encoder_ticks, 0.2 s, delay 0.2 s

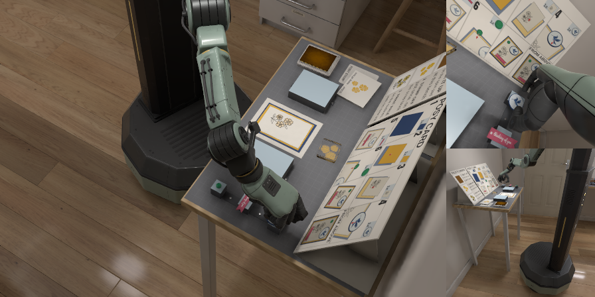R joints 26 40 49 30 -67 -57, 749 -212 874, -1 0 -100, 91 41 0, 27, tips 22 24 128, 22 88 131, 8 53 90, -13 48 80. Torso joints 718. Base. Camera 1178 -664 2079, -45 31 -84, 56 83 1
2348,2507,2603,2394,1283,1399,27,22,24,128,22,88,131,8,53,90,-13,48,80,718,0,0,2048

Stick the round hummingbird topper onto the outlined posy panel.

2348,2510,2596,2395,1292,1395,28,22,24,128,22,88,131,8,52,89,-13,48,80,718,0,0,2048
